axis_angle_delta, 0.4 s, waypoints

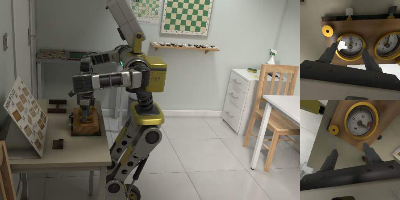R 305 -123 101, 0 0 -100, 70 71 0, 70. L 296 52 79, 0 0 -100, -26 -97 0, 70. Base. Camera 378 1680 854, -24 -90 -37, -97 21 11

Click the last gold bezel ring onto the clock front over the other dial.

right position: -0.2 0.3 1.4; rotation: 0.43 0.38 -0.82 0.6
left position: 0.0 0.1 1.7; rotation: 0.60 -0.76 -0.23 0.3
base: 0.0 0.0 0.0
